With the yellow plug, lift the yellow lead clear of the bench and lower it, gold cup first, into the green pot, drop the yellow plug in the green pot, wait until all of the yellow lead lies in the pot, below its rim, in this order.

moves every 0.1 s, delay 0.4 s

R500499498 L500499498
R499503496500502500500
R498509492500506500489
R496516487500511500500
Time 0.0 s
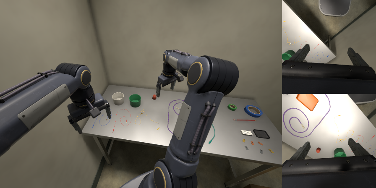C542 R537623388500600500419500442110e544542312 L453604318500600500419500442110e436536242

R495522484501516500474
R495526482501519500500
R496528482500519500480
R495527483500518500500
R495526484500518500477
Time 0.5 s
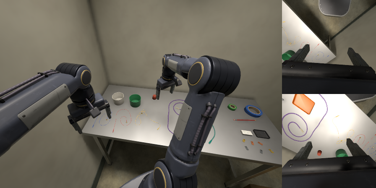C542 R536628384500600500413500451092e544542311 L453604318500600500419500442110e436536242

R496526485500519500500
R497526486500519500480
R497526486500518500500
R497526487500518500489
R496525489500518500500
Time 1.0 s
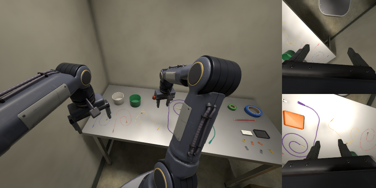C542 R534643376500600500401500485047e544541310 L453604318500600500419500441110e436536242

R497524490500519500500
R497525491501519500500
R498524492501518500500
R498524492500518500500
R499524493500518500500
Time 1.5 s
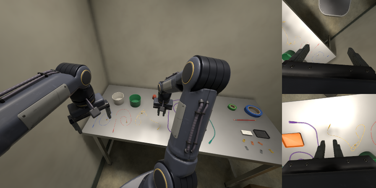C542 R532658370500600500402500520022e541543315 L453604318500600500419500441110e436536242

R499524495500518500500
R499524495501519500500
R499523497501514500500
R499523497500507500500
R500517498
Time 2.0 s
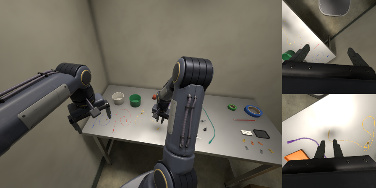C542 R532670366500600500413500549022e537547322 L453604318500600500419500441110e436536242

R500507499
hold
hold
hold
hold
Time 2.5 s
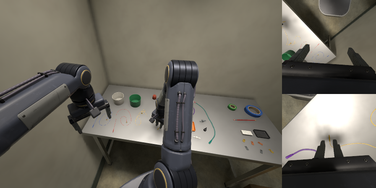C542 R531683365500600500425501566022e533553331 L453604318500600500419500441110e436536242

hold
R500498498
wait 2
R499501499
R499510499
R500518499500499500500
R501518499
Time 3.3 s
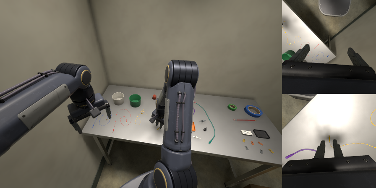C542 R531683365500600500424500566022e533553331 L453604318500600500419500441110e436536242

R500513499
R499509499
R499506499
R500503499
hold
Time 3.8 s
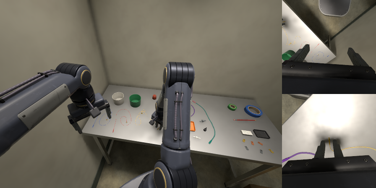C542 R531689365500600499424501565022e532558336 L453604318500600500419500442110e437536242

hold
hold
R500501499
R500500499500500500479
hold
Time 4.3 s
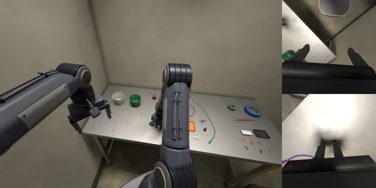C542 R531692366500600500424500565021e532560338 L453604318500600500419500441110e437536242

hold
hold
hold
hold
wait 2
R500489499
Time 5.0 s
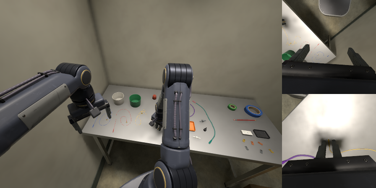C542 R531691365500600500424500565009e532559337 L453604318500600500419500441110e436536242

R500476499501500500500
R498461500505500501500
R495452503509500502500
R493447505511500503500
R491448507511499503500
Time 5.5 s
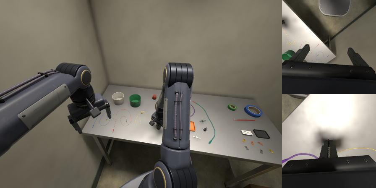C542 R531689365500600500424500565002e532558336 L453604318500600500419500441110e436536242

R489447511512500503500
R487449513512500503500
R485449514512500503500
R484449515511500503500
R483451516511500503500
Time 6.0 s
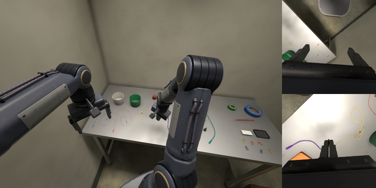C542 R528663369495598518424485563002e537543315 L453604318500600500419500442110e436536242

R482451517511500503500
R482450517512500503500
R482450517512500503500
R482450517512500503500
R482451517511500503500
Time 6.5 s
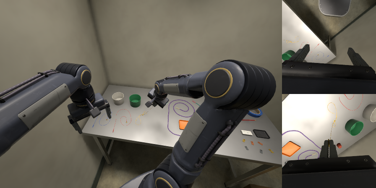C542 R520636377490592538425468558002e548537296 L453604318500600500419500442110e436536242

R482451517511500503500
R482450516511500503500
R483449515512500503500
R485449514512500503500
R486448514512500503500
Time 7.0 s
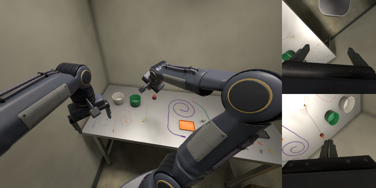C542 R510610387485582556428452550002e555538289 L453604318500600500419500441110e436536242

R487448512512500503500
R489445510513500503500
R491445507513500503500
R494446504513500503500
R496445502513500503500
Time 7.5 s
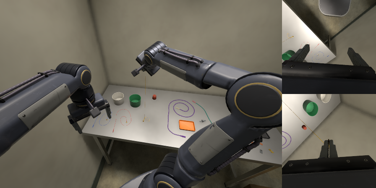C542 R502582396481567572431439539002e556538288 L453604318500600500419500441110e436536242

R499443501513500504500
R499443501513500504500
R497449504512500503500
R494456508510500502500
R492461512509499502500 L499500499
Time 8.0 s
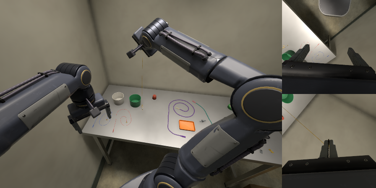C542 R498553399478547585435428523002e558538287 L453604318500600500419500441110e436536242

R491463515509500502500
R491467516508500502500
R491471515507500502500
R492476514506500501500
R491482514505500501500
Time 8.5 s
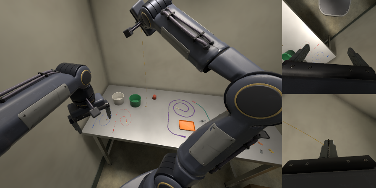C542 R496529404475529592438422508002e555538290 L453604318500600500419500441110e436536242

R491488515503500501500
R491492515502500501500
R491494515
R492496514
R492497513501500500500
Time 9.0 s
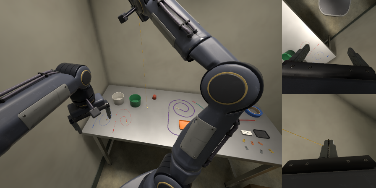C542 R491516413475519595441420500002e546537296 L453604318500600500419500441110e436536242

R492498512
R493499510
R494499508
R496499506
R497499505
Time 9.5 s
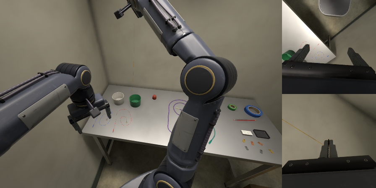C542 R487514422475518595441419499002e537537303 L453604318500600500419500441110e437536242

R498498502
hold
hold
hold
hold
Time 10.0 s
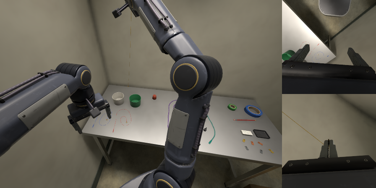C542 R484514427475517595441419499002e532539308 L453604318500600500419500441110e437536242

hold
R500499497
hold
hold
hold
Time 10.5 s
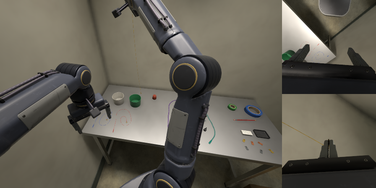C542 R484514427475517595441419499002e532539309 L453604318500600500419500441110e437536242

R499499498
hold
hold
hold
hold
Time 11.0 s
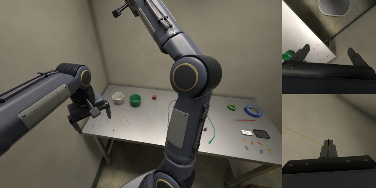C542 R484514426475517595441419499002e532539308 L453604318500600500419500441110e437536242

hold
hold
hold
hold
hold
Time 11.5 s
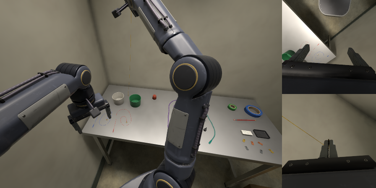C542 R484514426475517595441419499002e532539308 L453604318500600500419500441110e437536242

hold
hold
hold
hold
hold
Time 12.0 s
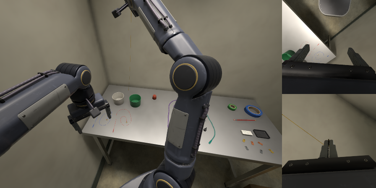C542 R484514426475517595441419499002e532539308 L453604318500600500419500441110e437536242

hold
hold
hold
hold
hold
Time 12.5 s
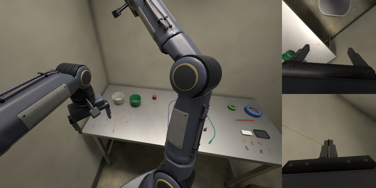C542 R484514426475517595441419499002e532539308 L453604318500600500419500441110e437536242

hold
hold
hold
hold
hold
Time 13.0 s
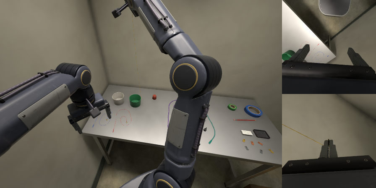C542 R484514426475517595441419499002e532539308 L453604318500600500419500441110e437536242

hold
hold
hold
hold
hold
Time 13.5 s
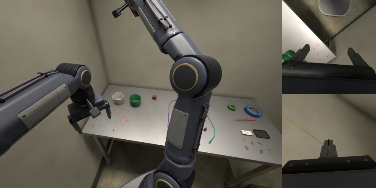C542 R484514426475517595441419499002e532539308 L453604318500600500419500441110e437536242

hold
hold
hold
hold
hold
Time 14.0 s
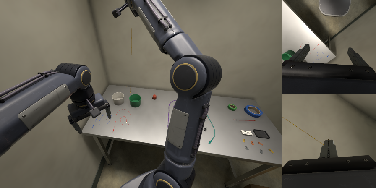C542 R484514426475517595441419499002e532539308 L453604318500600500419500442110e437536242

hold
hold
hold
hold
hold
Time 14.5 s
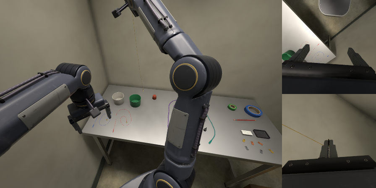C542 R484514426475517595441419499002e532539308 L453604318500600500419500441110e437536242

hold
hold
hold
hold
hold
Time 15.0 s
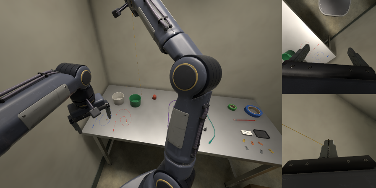C542 R484514426475517595441419499002e532539308 L453604318500600500419500442110e437536242

hold
hold
hold
hold
hold
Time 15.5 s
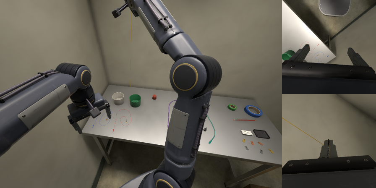C542 R484514426475517595441419499002e532539308 L453604318500600500419500441110e437536242

hold
hold
hold
hold
hold
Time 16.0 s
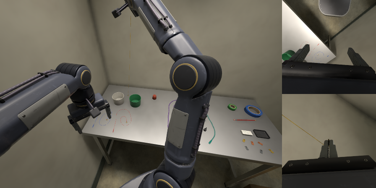C542 R484514426475517595441419499002e532539308 L453604318500600500419500441110e437536242

hold
hold
hold
hold
hold
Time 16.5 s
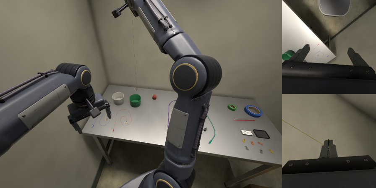C542 R484514426475517595441419499002e532539308 L453604318500600500419500441110e437536242

hold
hold
hold
hold
hold
